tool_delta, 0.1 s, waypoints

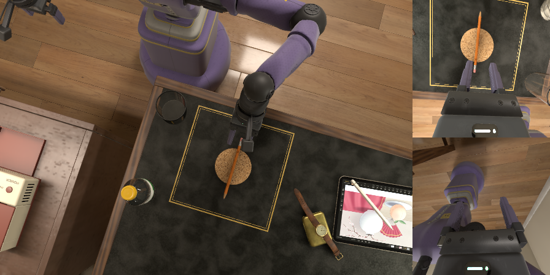R -388 790 398, 0 100 0, -96 0 29, 68. L 80 860 99, -17 81 -56, -96 0 29, 31. Camera 961, 0 99 13, 100 0 0

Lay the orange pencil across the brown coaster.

R500500500500500500500 L501503485500501500500
